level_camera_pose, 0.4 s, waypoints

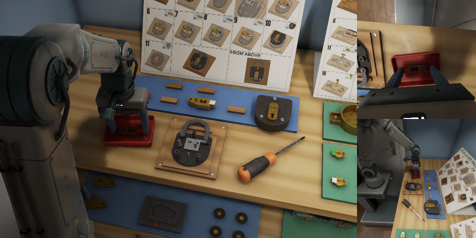R -162 710 601, 0 100 -1, -100 1 9, 72. Camera 1584, -4 75 66, 100 6 0
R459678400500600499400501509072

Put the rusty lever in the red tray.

R459678400500600499401501510058
